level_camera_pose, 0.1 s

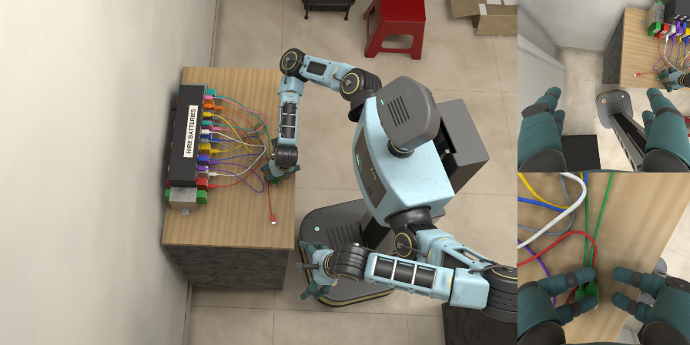R 54 1632 714, -7 98 19, 94 0 35, 18, tips 19 -17 109, 19 17 109, -19 17 109, -19 -15 106. L 118 1282 282, -33 93 14, -1 -15 99, 112, tips 19 66 131, 19 -66 131, -19 -66 131, -19 66 131. Base. Camera 2435, -1 92 40, 100 1 0
R514908428493598519594500535018t500500500i500500500m500500500r500500500 L529820321467593514499485599112t500500500i500500500m500500500r500500500 B500500500

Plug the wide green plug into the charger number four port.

R514909429493598519593500535018i500499500r500497505
